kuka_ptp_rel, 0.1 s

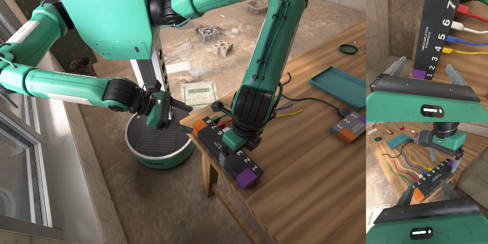R joints 89 -4 -95 82 -73 29 -21, 499 338 160, -9 83 -55, 99 11 0, 74. L joints -44 122 22 97 112 -62 -118, 559 492 86, 0 -2 -100, -68 73 -1, 109. Torso joints 607. Camera 852 408 603, -60 -15 -78, -13 99 -9

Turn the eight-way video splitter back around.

L: PTP_REL {A1 -0.43, A2 0.25, A3 0.15, A4 -0.19, A5 -0.09, A6 0.16, A7 -0.44}
